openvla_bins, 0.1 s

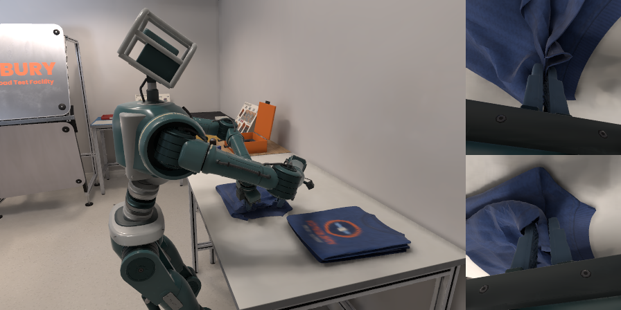R 194 197 1239, -21 77 61, 5 63 -78, 15. L 60 209 1202, 2 74 67, 48 58 -66, 4. Base. Camera 581, -1 -96 -28

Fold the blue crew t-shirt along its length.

131 128 128 127 127 127 35 128 128 128 128 128 128 0 128 128 128
